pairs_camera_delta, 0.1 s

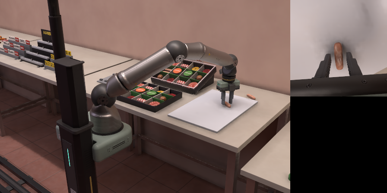R 435 28 1764, 3 92 39, 96 -13 25, 33. Base. Camera 762, -3 -92 -39

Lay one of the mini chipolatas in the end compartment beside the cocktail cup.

position x=+1 y=+5 z=+1 rotation rx=+0.0 ry=+0.1 rz=-0.1
